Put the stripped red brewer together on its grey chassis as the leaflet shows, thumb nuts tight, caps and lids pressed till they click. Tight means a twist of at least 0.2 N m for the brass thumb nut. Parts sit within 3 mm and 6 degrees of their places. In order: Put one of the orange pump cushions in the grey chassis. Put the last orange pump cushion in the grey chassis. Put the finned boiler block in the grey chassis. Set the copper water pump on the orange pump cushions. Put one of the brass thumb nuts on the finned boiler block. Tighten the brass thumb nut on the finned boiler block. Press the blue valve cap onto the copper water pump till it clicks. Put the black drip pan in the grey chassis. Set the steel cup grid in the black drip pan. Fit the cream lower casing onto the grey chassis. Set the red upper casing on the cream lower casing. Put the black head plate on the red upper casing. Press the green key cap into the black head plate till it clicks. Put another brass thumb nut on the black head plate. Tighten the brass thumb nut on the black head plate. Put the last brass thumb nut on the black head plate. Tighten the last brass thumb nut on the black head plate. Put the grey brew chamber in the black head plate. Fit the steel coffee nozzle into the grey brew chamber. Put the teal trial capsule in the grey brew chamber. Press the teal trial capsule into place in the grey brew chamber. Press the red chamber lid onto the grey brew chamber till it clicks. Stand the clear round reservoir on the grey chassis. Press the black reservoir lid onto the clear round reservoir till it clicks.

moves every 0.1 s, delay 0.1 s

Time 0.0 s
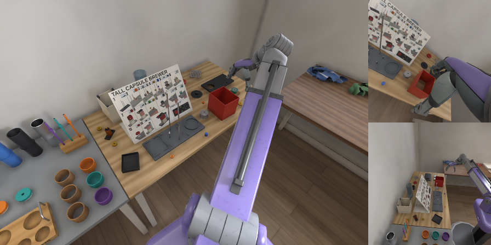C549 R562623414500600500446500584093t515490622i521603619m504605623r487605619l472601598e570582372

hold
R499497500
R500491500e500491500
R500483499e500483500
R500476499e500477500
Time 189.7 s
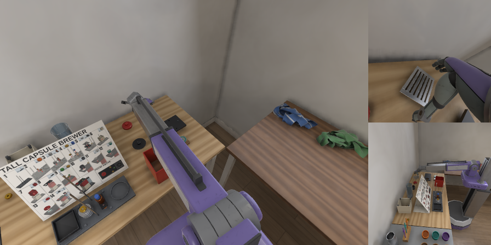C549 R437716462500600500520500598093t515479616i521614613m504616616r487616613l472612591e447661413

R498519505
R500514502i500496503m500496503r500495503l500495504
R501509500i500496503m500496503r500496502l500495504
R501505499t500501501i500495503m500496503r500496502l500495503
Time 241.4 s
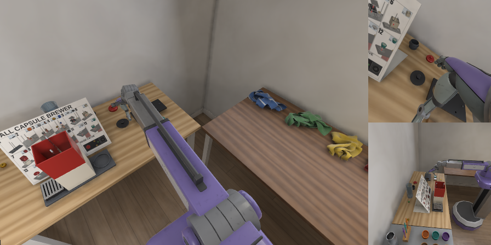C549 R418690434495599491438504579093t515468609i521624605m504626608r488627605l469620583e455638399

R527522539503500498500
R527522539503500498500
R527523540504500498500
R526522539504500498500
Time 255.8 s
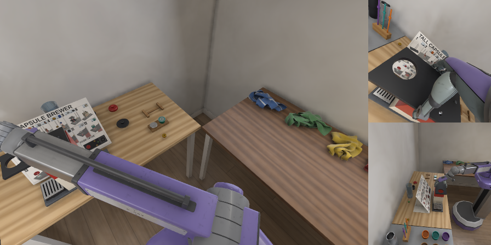C549 R355654345501600501436500577093t515482619i522608617m505607622r488609618l472600599e399607317

R502505500
R502506500
hold
hold
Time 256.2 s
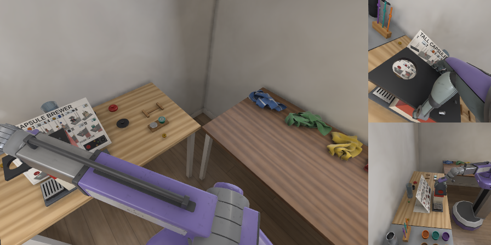C549 R355656345501600501436500577093t515482619i522608617m504608622r488609618l472600599e399609317

R502499499
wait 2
R502499500499501501500
R502499500499501503500t498533503r500487504
hold
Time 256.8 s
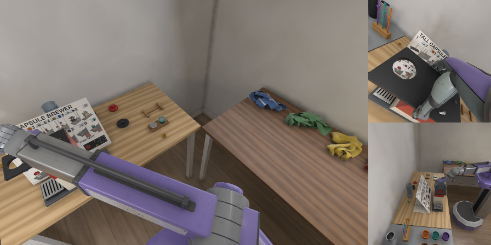C549 R355656345499600501437499577093t515482619i522608617m504608622r488609618l472600599e400609318

hold
R501499499499500500500t499527504i499482505m500485502r500490503
Rt499508502i500494502m500495501r500497501
R502498499t499500500i501500500m501500500r500501500
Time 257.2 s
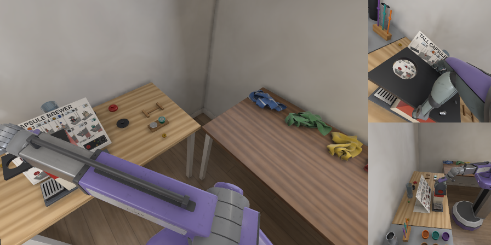C549 R355657345498600500436499577093t515482619i522609616m504608622r488609618l472600599e400609318

R501497500t500499500i501500500m501500500l500501499
R501496500t500499499i500499500m500500499r501500500l500502499
R501493500t500499499i500500499m500500499r500502499l500502499
R502484500t500498498i500503498m500502498r500502498l500503498
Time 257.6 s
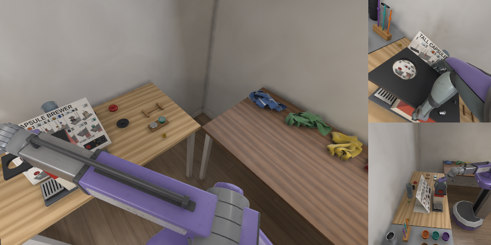C549 R355656345498600500437499577093t515480619i522610616m505610621r488611617l472601598e400609318

R502474500t500495496i500506496m500507495r500506496l500507495
R501466500t499496496i499507495m500508494r500506495l500510493
R501463500t500499498i499503497m500505496r500505496
R501476500i499500500r500502498l500504496
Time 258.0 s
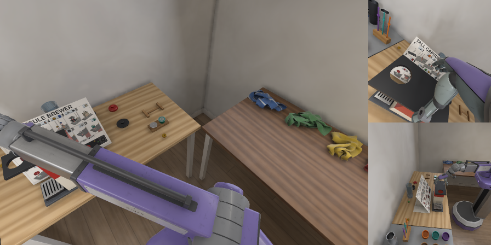C549 R355644345498600500437499577093t513476615i522617611m505617616r488618613l472610592e400601318

R502491500t503501500r500500499
hold
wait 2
R501499500t501501501i499499501m499494502r500498501
Rt501504504i497495504m499471504r499485505l499496504
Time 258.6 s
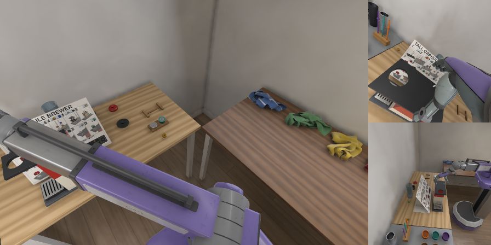C549 R355640345498600500437499577093t514478616i521616612m505618615r488618611l472613590e400595318

Rt501508505i496490506m500440494r500445502l501470514
Rt501510505i496489505m502434479r502425481l506438505
Rt503508503m503452470r503439465l509432481
Rr503469470l508454468
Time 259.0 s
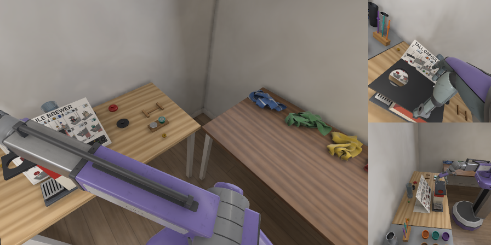C549 R355640345498600500437499577083t515485620i517607617m504559611r488564613l473579604e400596318

Rt499502500m501493489l505481475
Rm500498495r501498496l502496493
Rr501498494l501498496
Rl501499497 B500503500
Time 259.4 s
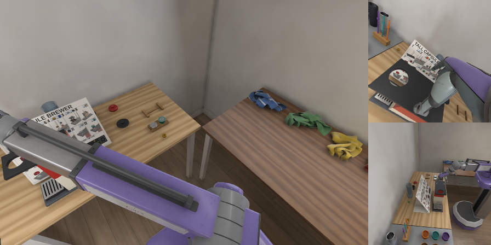C549 R355640345498600500437499577065t515490622i516603618m506537588r491533584l481533574e400596318

Rr500499497l501499498 B501508500
Rr500499498l501500499 B503514500
B504520500
B505526500
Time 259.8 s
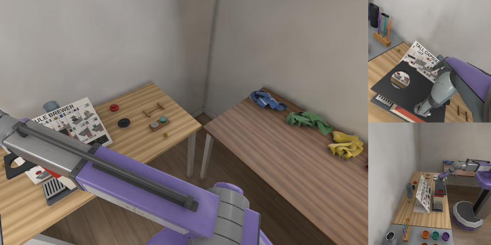C549 R354640345498600500437499577065t515490622i516603618m506537587r491532579l482532571e398596317

B506532500
B507537500
B508541500
B509547500
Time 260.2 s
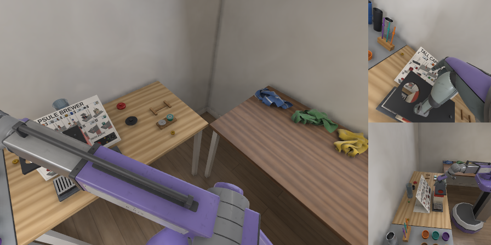C549 R354640345498600500437499577065t515490622i516603618m506537587r491531579l482532571e399596318

B510552500
B510556500
B511559500
B512563500
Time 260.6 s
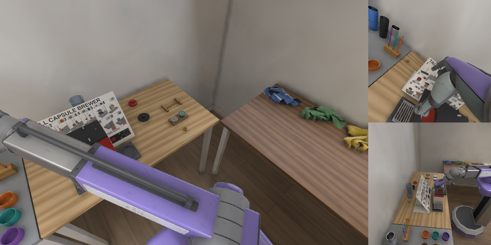C549 R354641345498600500437499577065t515490622i516603618m506537587r491531579l482532571e396596317

B513567500
B513568500
B513570501
B513573501
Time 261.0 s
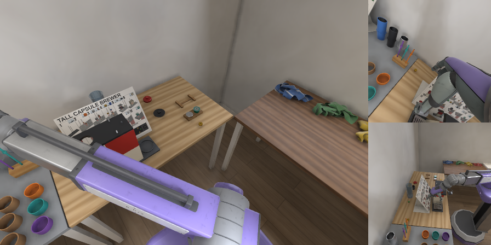C549 R354640345498600500437499577065t515490622i516603618m506537587r491531579l482532571e396596316

B514574500
B514575500
B514573500
B514573500
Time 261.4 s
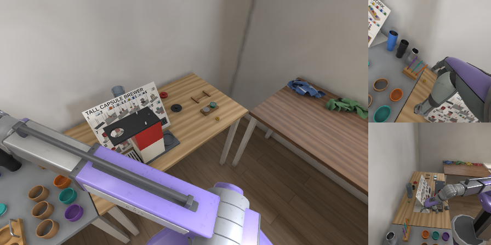C549 R355641345498600500437499577065t515490622i516603618m506537587r491531579l482532571e396595317

B514573500
B513572500
B513568500
B513568500
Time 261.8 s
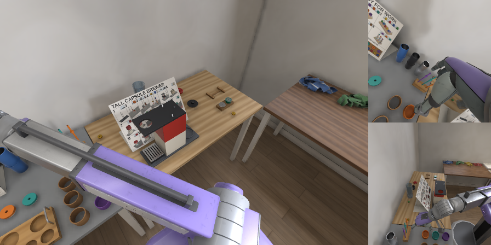C549 R355641345498600500437499577065t515490622i516603618m506537587r491531579l482532571e396595317

B512565500
B511561500
B511557500
B510553500
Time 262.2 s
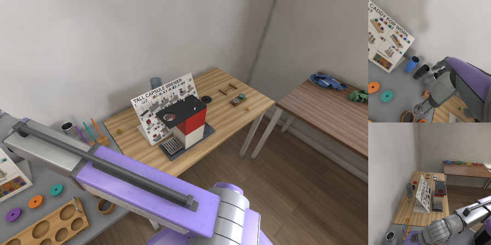C549 R355640345498600500437499577065t515490622i516603618m506537587r491531579l482532571e400595318

B509549500
B508544501
B507539501
B507534500
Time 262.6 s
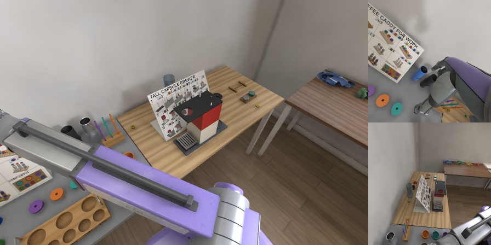C549 R355640345498600500437499577065t515490622i516603618m506537587r491531579l482532571e398595317

B506527500
B504522500
B503517500
B502511500
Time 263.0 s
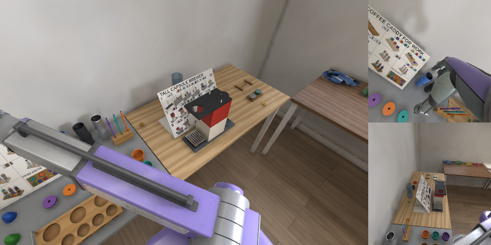C549 R355641345498600500437499577065t515490622i516603618m506537587r491531579l482532571e400595318

hold
hold
hold
hold
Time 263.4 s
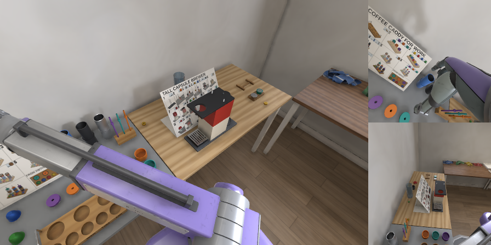C549 R355640345498600500437499577065t515490622i516603618m506537587r491531579l482532571e400595318

hold
hold
hold
R512500513502500498500t500504500i500497501
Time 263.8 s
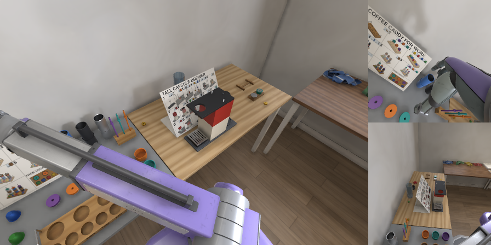C549 R355640345498600500437499577065t515490622i516603618m506537587r491531579l482532571e400596318

R523502527504501495500t500508500i499494502
R531505537505501494500t500510500i499492503
R533506540505501493500t500511500i500492502
R534507542506501493500t500511500
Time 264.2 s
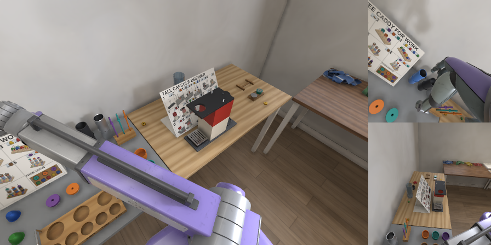C549 R364642357505600505437499578052t515499622i515596621m506537587r491531579l482532571e404597324

R535507542506501492500t500511500i500493501
R535507542506501492500t500510500i500495501
R534507542506501492500t500507500i500493501
R534507541506501492500t500505500i500492501
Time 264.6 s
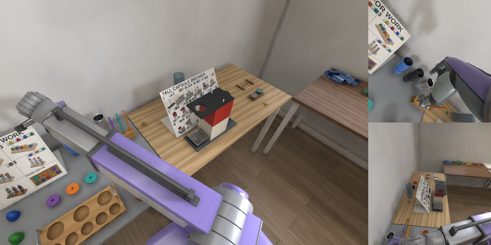C549 R381646378518597514438500579034t515513622i515587622m506537587r491531579l482532571e414600339

R534507541506502493500t500504500i500490501
R534507542506502493500t500504500i500490500
R534507542506501492500t500504500
R534508541506501492500t500502500i500499500
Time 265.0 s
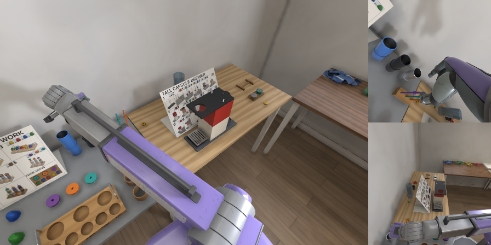C549 R393649393527594520440500580024t515518622i516577623m506537587r491531579l482532571e419603347

R535508542506501492500t501506498i501489499m500499498r500500498l500500499
R535507542506501492500t500495500i499500500m500499500r500500499l500501500
R535507542506501492500t500498500i499500500l500500501
R534508541506501493500t499499501m500500501
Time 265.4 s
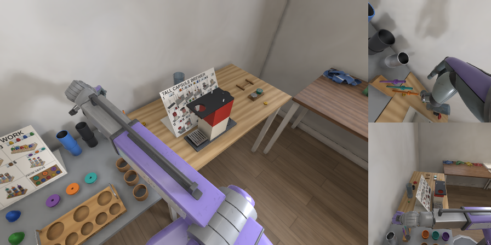C549 R410653414540588528441501581021t515518622i515573623m506536587r491531578l482532570e428609363

R534508541506501493500t501518496i502484497m500499498r500499498l501500499
R534509541506501492500t500501500i500501500m500501500r499500500l501500500
R534510541506501492500t500502500i500501500r499500500
R534510542506501492500t500493502i499509501m500501501r500500501
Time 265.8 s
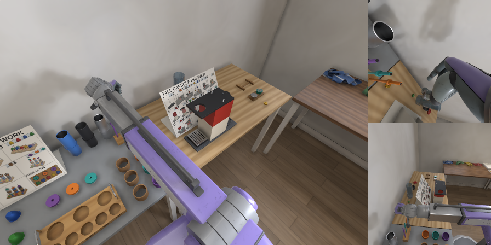C549 R425657432550580533443501582014t515524621i516570622m506537586r491531578l482532570e435615375

R534510542506501493500t500497501
R534510541506501493500
R534511540506501492500r500500499
R534513541506501492500
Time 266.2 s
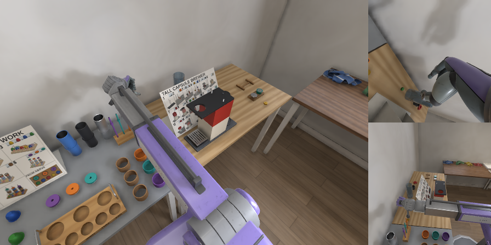C549 R440662449559571538444502583019t515521622i515574623m506537587r491531579l482532570e443623388

R532516540506501493500
R530524537505501493500
R527531534505500493500
R523538528504500495500
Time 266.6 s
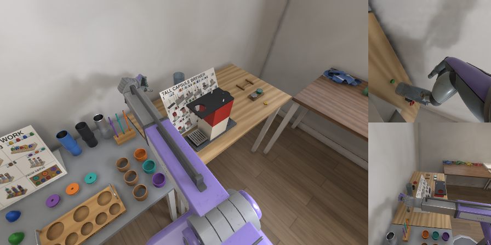C549 R453671466567562542445502584019t515521622i515574623m506537587r491531578l482532570e449635401

R520545524504500496500
R517548521503500496500
R516549519503500496500
R515549518503500497500
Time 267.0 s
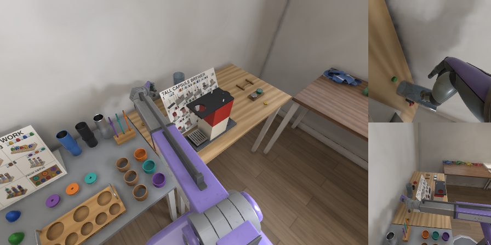C549 R460689475570556544446502584019t515521622i515574623m506537587r491531578l482532570e453649408

R515549518502500497500
R514546517502500497500
R513542515502500498500
R509534509501500499500
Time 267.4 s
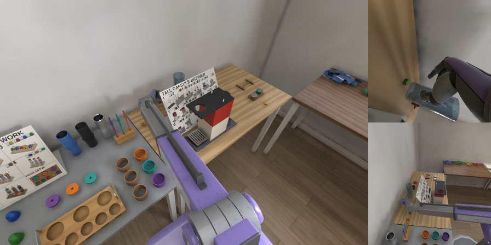C549 R466709482573551545446502584019t515521622i515574623m506537587r491531578l482532570e456670415

R505525504501500499500
R502514501
R501504500
hold
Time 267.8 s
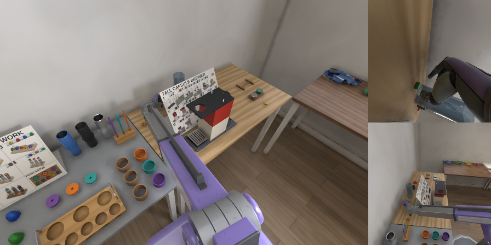C549 R468718484574549546447501585019t515521622i515574623m506537587r491531578l482532570e457681418

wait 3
R500499499
hold
R500499499
hold
hold
R509506505t500502500i500499500
R516513511t500505499i500497500m500499500
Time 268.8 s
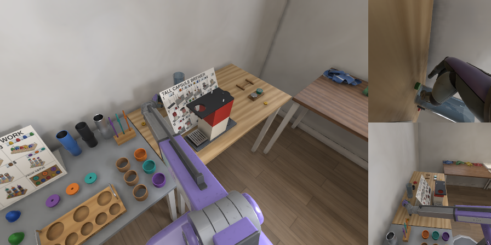C549 R468718485574550546446501584019t515521622i515574623m506537587r491531578l482532570e458682418

R517514511t501516496i501486498m500498497r500499497l501500498
R513511508t500501500i499500500m500499500r500500499l500501500
R509506505t500504500i500497500m500501500
R507504503t499493502i499506501m500501502r500500501
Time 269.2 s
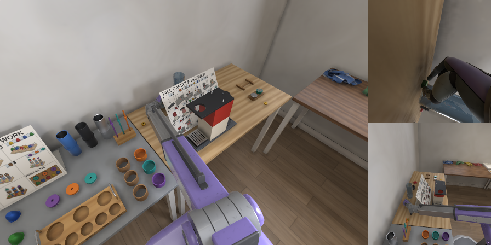C549 R474724489574550546447501585007t515529621i515568622m506535586r491531577l482532569e463687422

Rt500495501
Ri500503500
Rt500497500
hold
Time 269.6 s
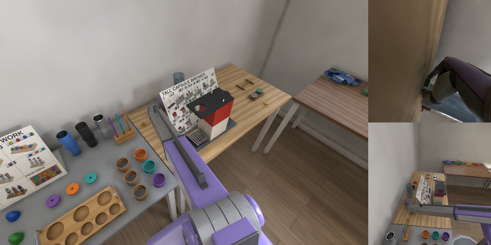C549 R475725490574550546447501584014t515524622i515571623m506536587r491531578l481533570e463687422

Rt501502500
Rt501505500i500498500
hold
Rt500505500i500498500
Rt500504500i500498500
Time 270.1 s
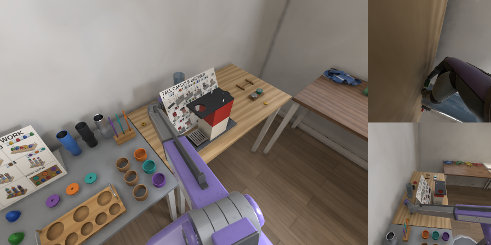C549 R475725490574550546447501584011t515527622i515570623m506536587r491531578l481533570e463687422

Rt500504500i500498500
R501499499500501501500t500504500i500497500
Rt500504500i500497500
R500499500499500500500t501504500i501496500
